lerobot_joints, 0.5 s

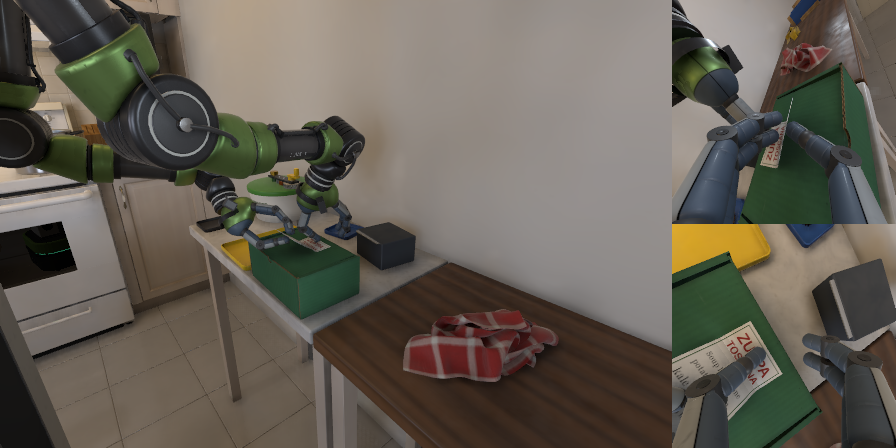R joints -27 23 63 29 -96 31, 547 89 120, 31 28 -91, 94 -23 25, 40, tips 0 -29 146, 12 28 147, -12 29 147. L joints 6 -19 97 44 -75 -36, 442 85 137, 72 -63 -31, -57 -28 -77, 5, tips 0 10 145, 12 -10 146, -12 -12 146. Torso joints 813. Base. Camera 250 -603 436, 39 85 -36, 91 -42 -2
{"right_j1.pos": -26.5, "right_j2.pos": 22.5, "right_j3.pos": 63.5, "right_j4.pos": 29.2, "right_j5.pos": -96.1, "right_j6.pos": 31.1, "right_grip.pos": 32, "right_thumb_x.pos": 0.0, "right_thumb_y.pos": -29.0, "right_thumb_z.pos": 145.6, "right_index_x.pos": 11.5, "right_index_y.pos": 28.4, "right_index_z.pos": 146.8, "right_middle_x.pos": -11.5, "right_middle_y.pos": 28.5, "right_middle_z.pos": 146.5, "left_j1.pos": 5.6, "left_j2.pos": -18.7, "left_j3.pos": 97.0, "left_j4.pos": 44.2, "left_j5.pos": -74.8, "left_j6.pos": -36.4, "left_grip.pos": 4, "left_thumb_x.pos": 0.0, "left_thumb_y.pos": 10.4, "left_thumb_z.pos": 145.0, "left_index_x.pos": 11.5, "left_index_y.pos": -10.5, "left_index_z.pos": 145.7, "left_middle_x.pos": -11.5, "left_middle_y.pos": -12.3, "left_middle_z.pos": 146.2, "t1.pos": 812.8, "forward.pos": 0.0, "left.pos": 0.0, "turn_left.pos": 0.0}

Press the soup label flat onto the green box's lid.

{"right_j1.pos": -26.7, "right_j2.pos": 22.5, "right_j3.pos": 63.0, "right_j4.pos": 29.0, "right_j5.pos": -95.3, "right_j6.pos": 30.9, "right_grip.pos": 35, "right_thumb_x.pos": 0.0, "right_thumb_y.pos": -33.4, "right_thumb_z.pos": 146.6, "right_index_x.pos": 11.5, "right_index_y.pos": 28.3, "right_index_z.pos": 146.1, "right_middle_x.pos": -11.5, "right_middle_y.pos": 28.4, "right_middle_z.pos": 146.5, "left_j1.pos": 5.8, "left_j2.pos": -18.9, "left_j3.pos": 97.2, "left_j4.pos": 44.2, "left_j5.pos": -75.0, "left_j6.pos": -36.4, "left_grip.pos": 5, "left_thumb_x.pos": 0.0, "left_thumb_y.pos": 13.3, "left_thumb_z.pos": 144.8, "left_index_x.pos": 11.5, "left_index_y.pos": -11.5, "left_index_z.pos": 145.7, "left_middle_x.pos": -11.5, "left_middle_y.pos": -12.2, "left_middle_z.pos": 146.2, "t1.pos": 812.6, "forward.pos": -0.1, "left.pos": -0.1, "turn_left.pos": 0.0}
